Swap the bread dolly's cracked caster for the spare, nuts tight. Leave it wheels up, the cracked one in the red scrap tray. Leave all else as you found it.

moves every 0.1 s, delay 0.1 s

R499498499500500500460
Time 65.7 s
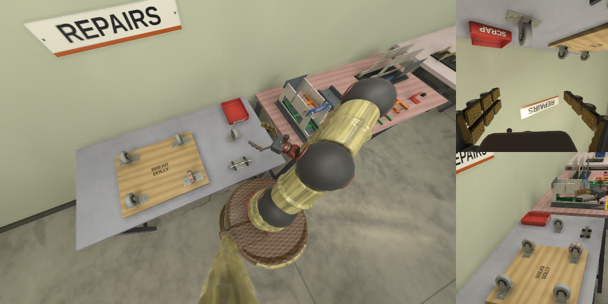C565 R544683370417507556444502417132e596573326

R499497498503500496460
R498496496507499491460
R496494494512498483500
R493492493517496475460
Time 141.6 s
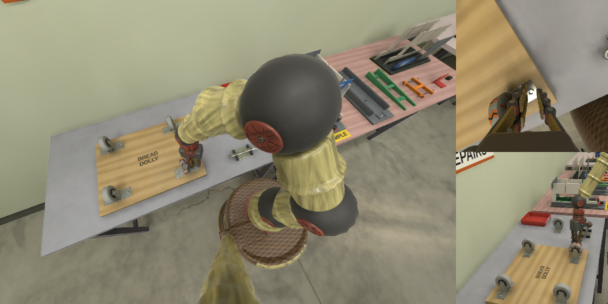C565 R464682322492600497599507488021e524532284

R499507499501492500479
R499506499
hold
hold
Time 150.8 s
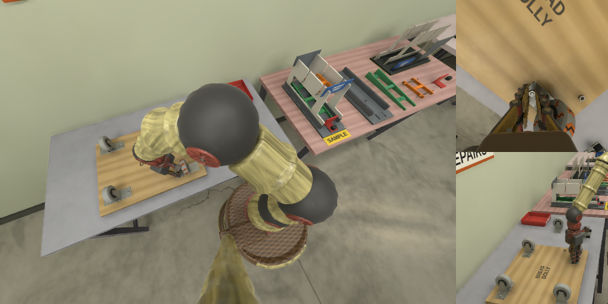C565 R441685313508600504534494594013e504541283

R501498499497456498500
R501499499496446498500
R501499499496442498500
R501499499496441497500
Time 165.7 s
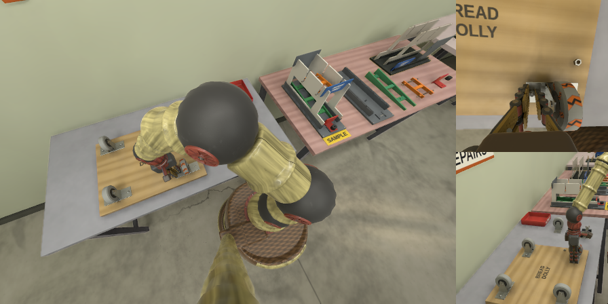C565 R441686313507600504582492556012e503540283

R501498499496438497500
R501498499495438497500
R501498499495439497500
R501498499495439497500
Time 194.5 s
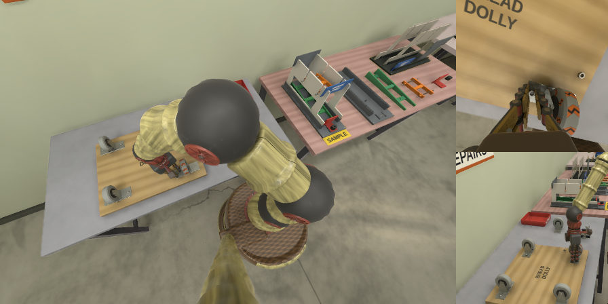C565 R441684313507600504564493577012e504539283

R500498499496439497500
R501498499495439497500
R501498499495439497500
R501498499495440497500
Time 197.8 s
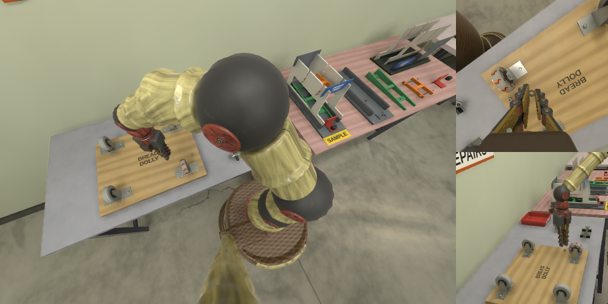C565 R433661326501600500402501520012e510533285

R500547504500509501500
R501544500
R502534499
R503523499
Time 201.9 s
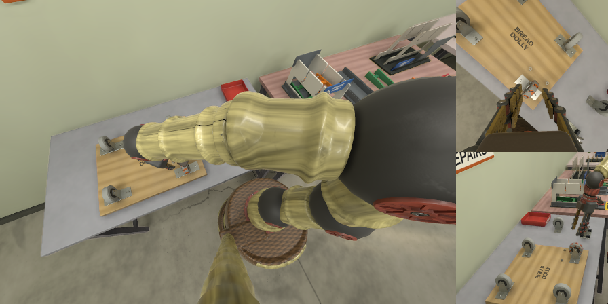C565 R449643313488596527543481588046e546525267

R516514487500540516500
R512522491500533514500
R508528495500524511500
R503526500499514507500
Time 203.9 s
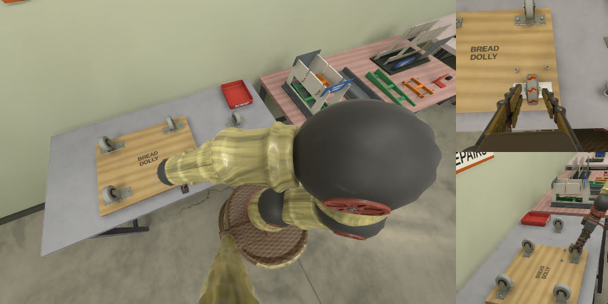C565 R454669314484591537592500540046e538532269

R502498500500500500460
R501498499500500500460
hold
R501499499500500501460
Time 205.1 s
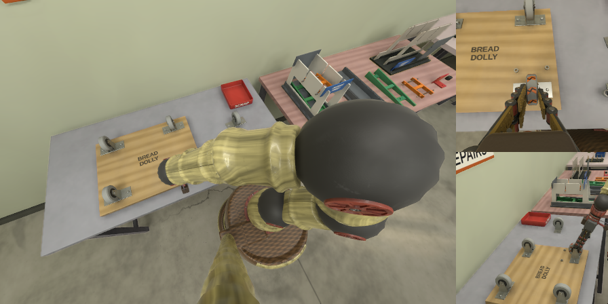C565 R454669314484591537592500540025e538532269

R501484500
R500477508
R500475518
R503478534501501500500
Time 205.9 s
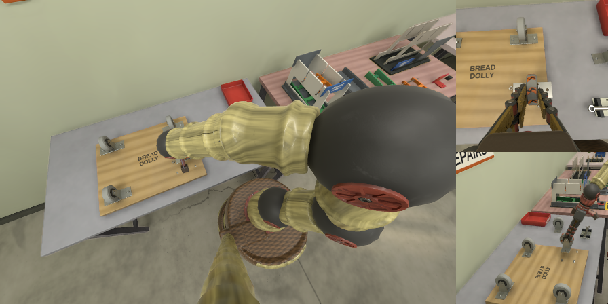C565 R456658333484592537592500538025e540529270

R522493553502502500500
R524493553502502500500
R525494552501502500500
R526495552501502500500
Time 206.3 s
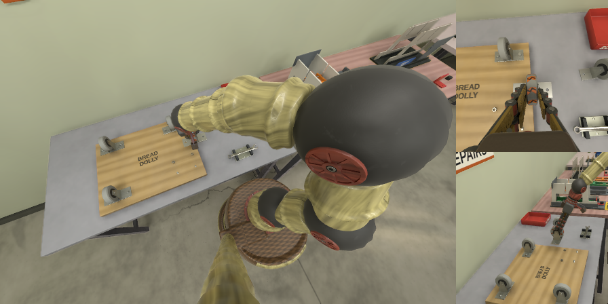C565 R464656355485592537593500536025e537528275

R527496552502503500500
R528496550
R529496549501502499500
R531495549501502499500
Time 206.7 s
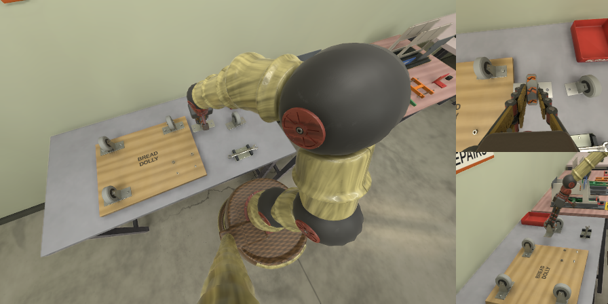C565 R474655376486591538594501533025e535529282

R532496549501502500500
R533497549502502500500
R534497548502502500500
R535498546501503500500
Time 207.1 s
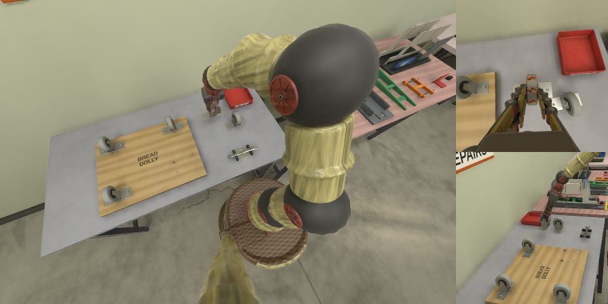C565 R486655397487592538595501531025e534530293

R536498545
R537498545501502499500
R538498544501502499500
R539500542
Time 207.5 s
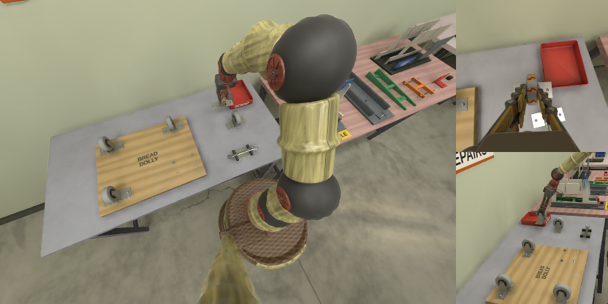C565 R500655416488592538596501529025e535534305

R540501541502502500500
R540504538502502500500
R536506534501502500500
R525508526
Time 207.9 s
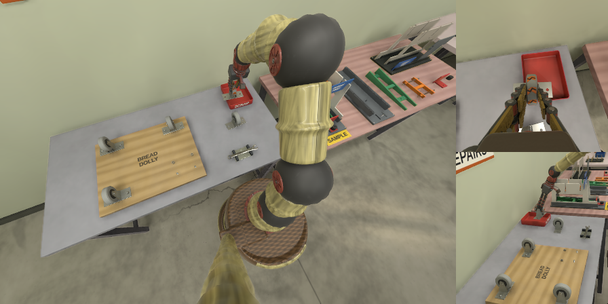C565 R516657433489591539596501526025e539538316

R513508517
R505505507
hold
hold
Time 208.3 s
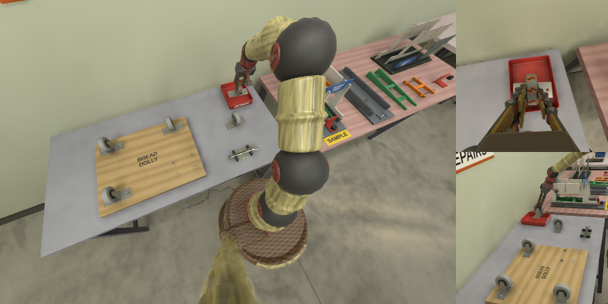C565 R523661441489592539597501525025e540543323

hold
hold
hold
R499498499
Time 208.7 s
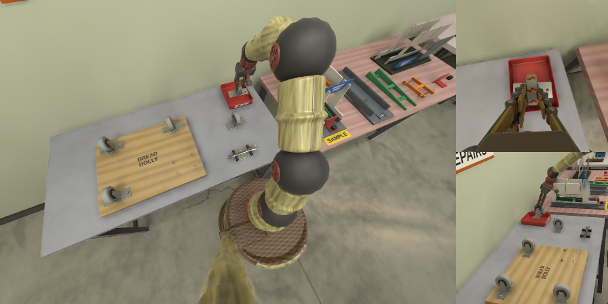C565 R523661441489591539597500525025e541543324

R499498499501500500500
hold
hold
hold
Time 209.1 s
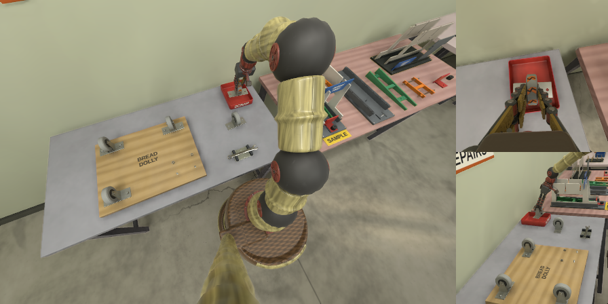C565 R523661441490591540597500525025e540543323

R498502506
R496508514
R495517519501500501500
R497523518
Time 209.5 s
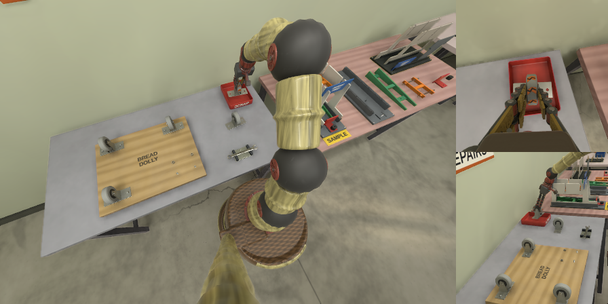C565 R522663444490591539597500525025e540545327

R499522510
R500516502
R501509498
R501507497
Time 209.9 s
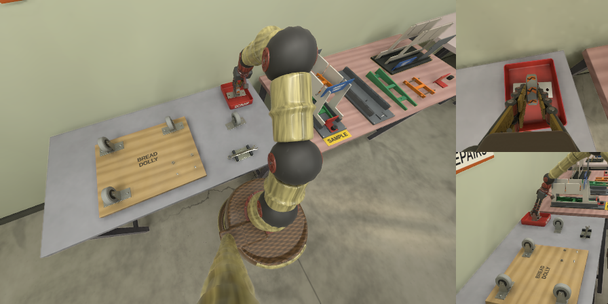C565 R521672449489591540597501525025e539551332

R500504499
hold
hold
hold
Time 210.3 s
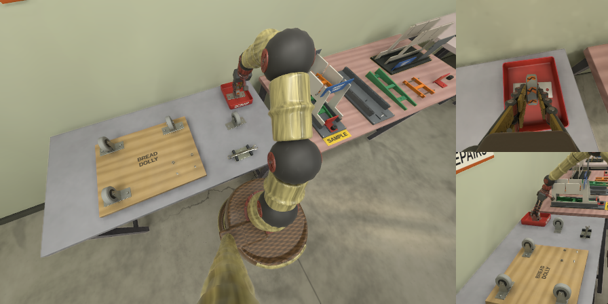C565 R521675449489591540597501525025e539552334

R501500498500500500521
hold
hold
hold
hold
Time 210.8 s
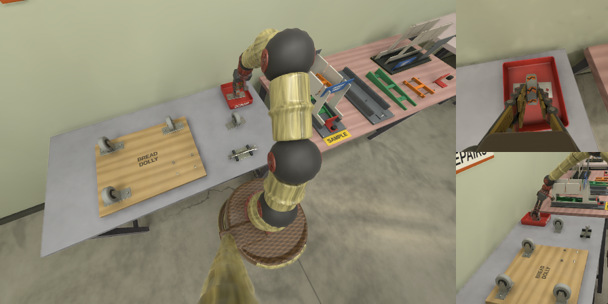C565 R521675449489591540597501525028e539552334

hold
hold
hold
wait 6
R502490495
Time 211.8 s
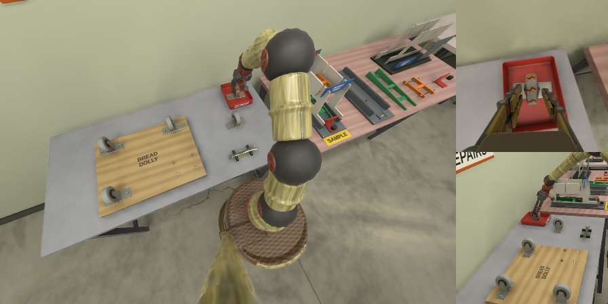C565 R521675449489591540597501525046e539552334

R503482491
R503475485
R503475477500499500500
R503478465500497500500
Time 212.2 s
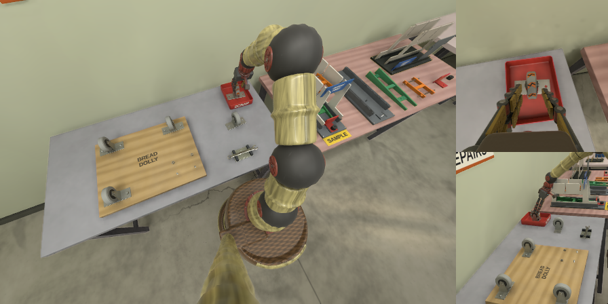C565 R522668445489591540597501525046e540548330

R503481454499496499500
R503485448499495499500
R502487446499495500500
R502492445499495500500
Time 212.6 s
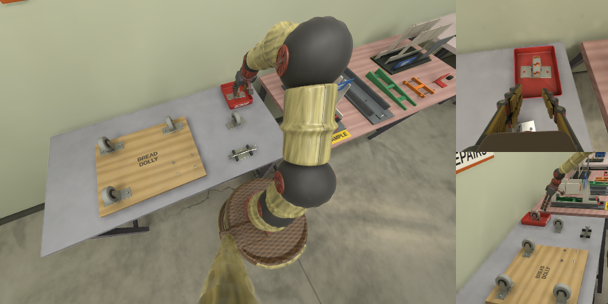C565 R523661426487591540595500531046e541539315

R502493445499494500500
R501495445499494499500
R501498445499494499500
R500502448499494500500
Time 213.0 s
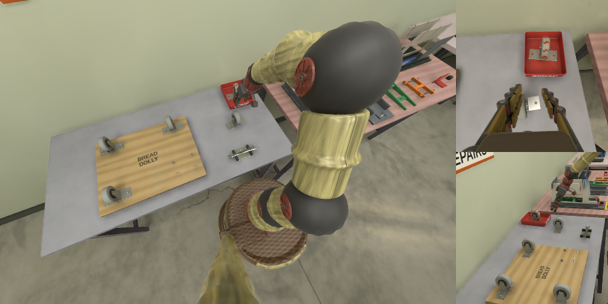C565 R523659404485591539592499538046e543532297

R500506454499494500500
R499509469499496500500
R498512484
R499508495499499500500
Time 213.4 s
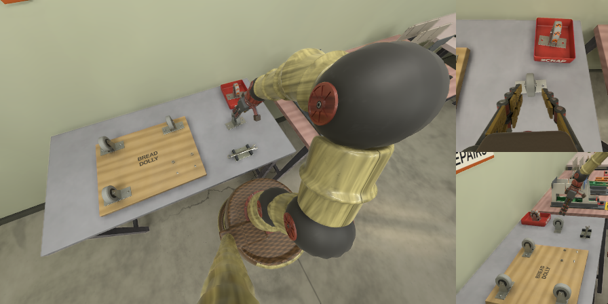C565 R523662389482591538590499544046e545530285

hold
hold
hold
hold
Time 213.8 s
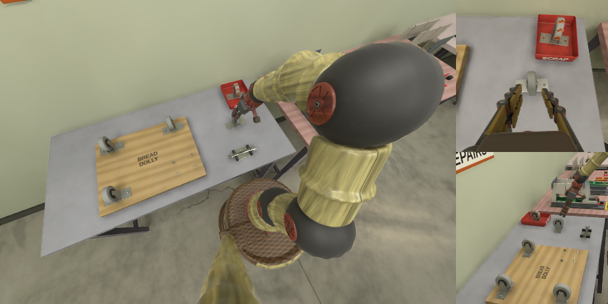C565 R522664387482591537589500545046e545530284

hold
R499506503
R497514506
R496520508500499500500
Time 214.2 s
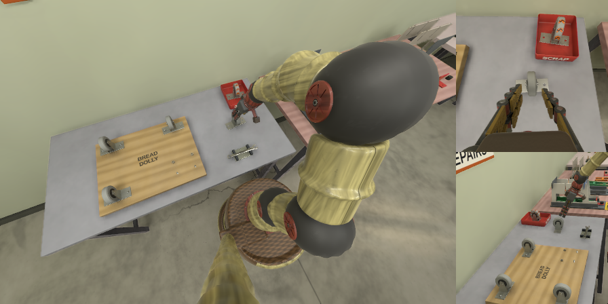C565 R522666389482591537589500545046e544531286

R495520509
R496518507
R497514505
R499507502
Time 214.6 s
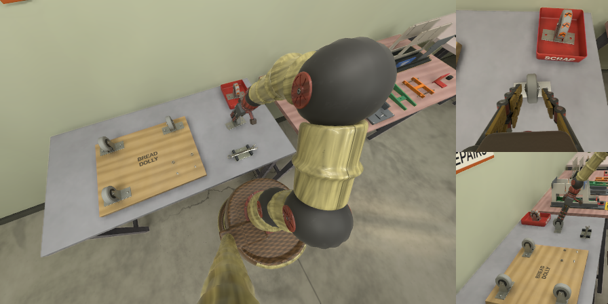C565 R520674392482591536589500546046e543534294

hold
R501498499
R501499499500500500460
R501499499500500500460
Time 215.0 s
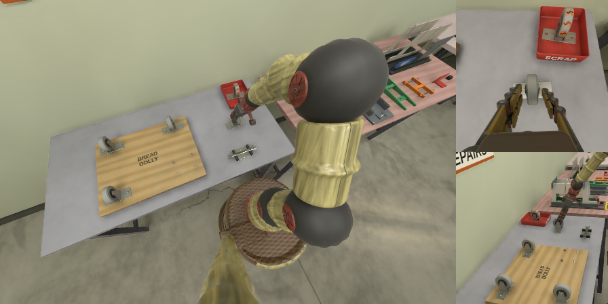C565 R520676392482591536589500546046e543535296

R501499499500500500460
hold
R501498499500500501460
R501498499500500501463
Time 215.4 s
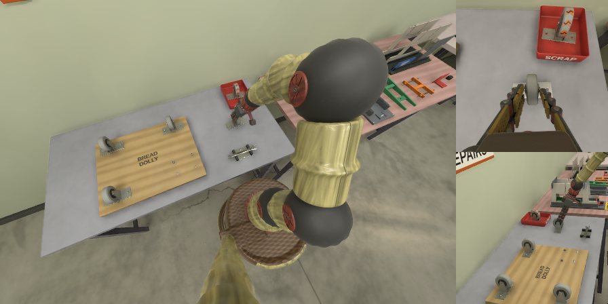C565 R520676392482591536589500546033e543536296

hold
hold
hold
hold
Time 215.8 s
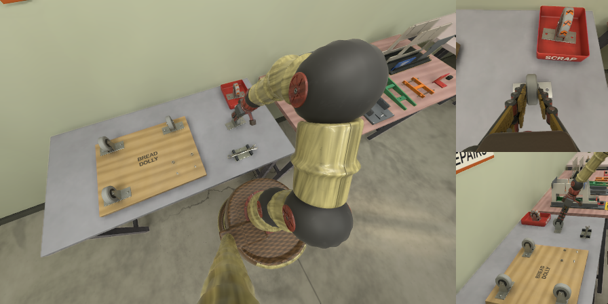C565 R520676392481591536589500546025e543536296

hold
hold
R499491498
R497484495
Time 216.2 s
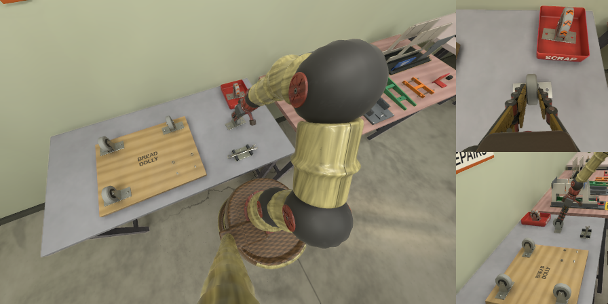C565 R520676392481591536589500546025e543536296

R488479486
R479479475500501500500
R470481467
R465483463500501500500
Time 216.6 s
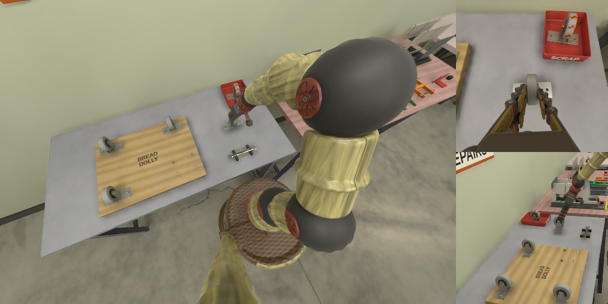C565 R513668385482591537589500545025e542531288

R463486461
R463487460500501501500
R463488460
R463490460
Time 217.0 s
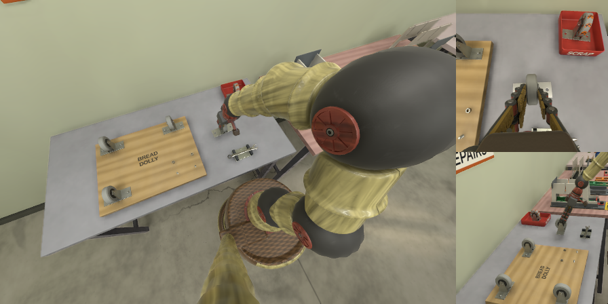C565 R498663370483591538590499543025e542527277

R463491460499500501500
R463492459499501501500
R463493459
R462494459499501502500
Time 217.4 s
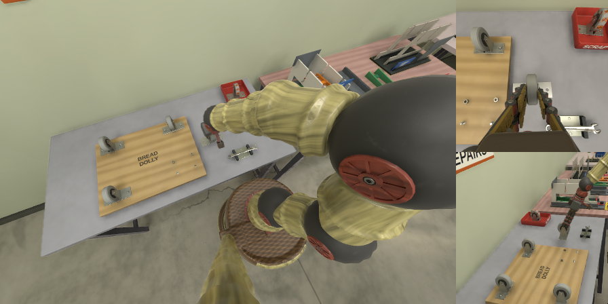C565 R483660354484591538591498542025e545527269

R462495459
R462496459
R463497459499500501500
R463499459499501501500
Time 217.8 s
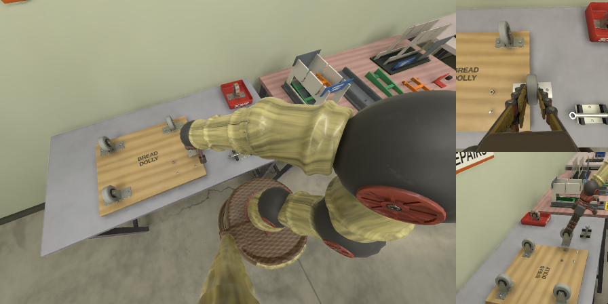C565 R467658337484591538591499541025e546528267

R465502461
R469505465
R478507474
R487508484
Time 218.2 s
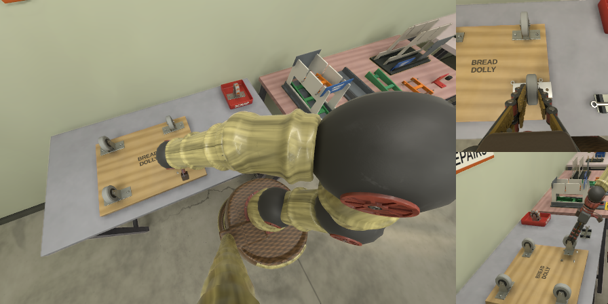C565 R454660323484591538592499540025e542530268

R496505493
hold
hold
R501498499500501500500
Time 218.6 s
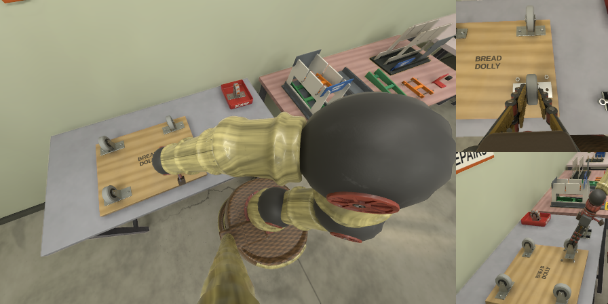C565 R451662320484591537592500540025e539531269

hold
R502499495
R506499488501500501500
R508502484
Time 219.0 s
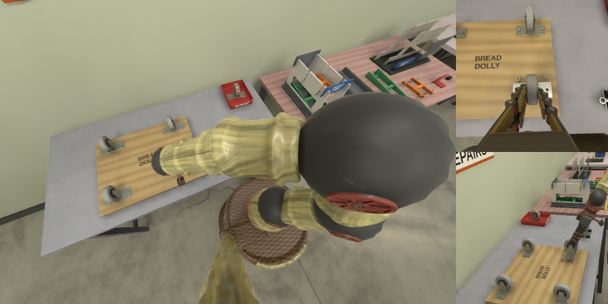C565 R452663319484591538592500539025e539531269

R508506484501500500500
R505508489
R502508495
R501505498
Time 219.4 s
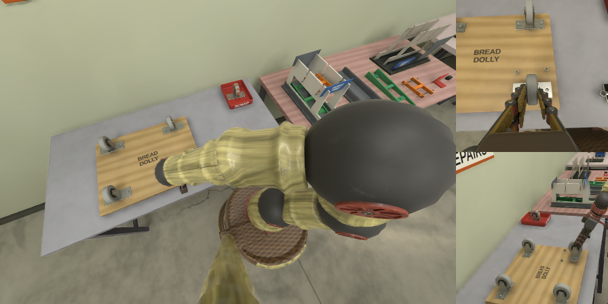C565 R453666314484591539592499539025e540532268

R502501499
R502498499
hold
hold
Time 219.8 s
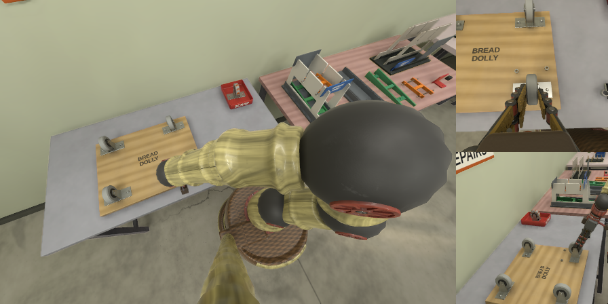C565 R454667314484591539592499539025e539532268

hold
R501502499
R501505499
R501504499
hold
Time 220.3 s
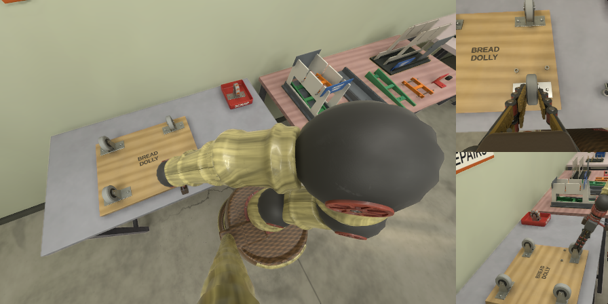C565 R454669314484591539592499539025e538533268

hold
R502500500500500501521
hold
hold
hold
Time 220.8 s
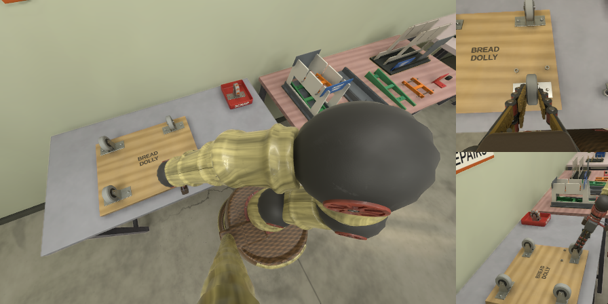C565 R453669314484591539592500539025e538533269

hold
hold
hold
hold
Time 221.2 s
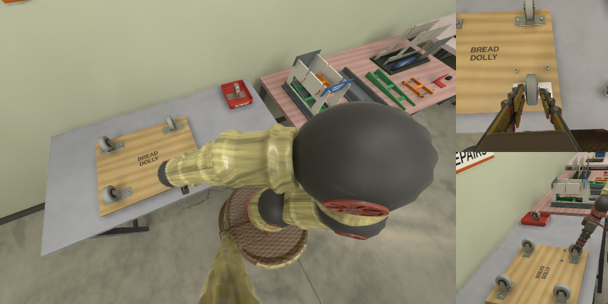C565 R454669314484591539592500539040e538533268

hold
hold
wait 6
R503490496
R505482492500500500478
